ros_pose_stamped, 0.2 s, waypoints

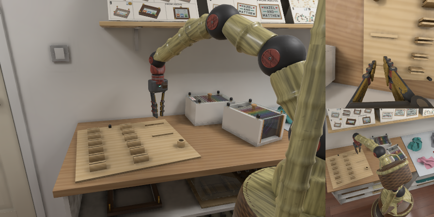R 745 83 94, -1 0 -100, 4 100 0, 24. Base. Camera -204 584 487, 83 -46 -32, -48 -87 0
pose: {position: {x: 0.7451, y: 0.0831, z: 0.0937}, orientation: {x: -0.022, y: -1.000, z: 0.002, w: 0.007}}
gripper: {position: 0.0236}
base: {forward: 0.0000, left: 0.0000, turn_left: 0.000}

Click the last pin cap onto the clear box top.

pose: {position: {x: 0.7563, y: 0.0912, z: 0.0853}, orientation: {x: -0.020, y: -1.000, z: -0.002, w: 0.000}}
base: {forward: -0.0001, left: 0.0000, turn_left: 0.000}
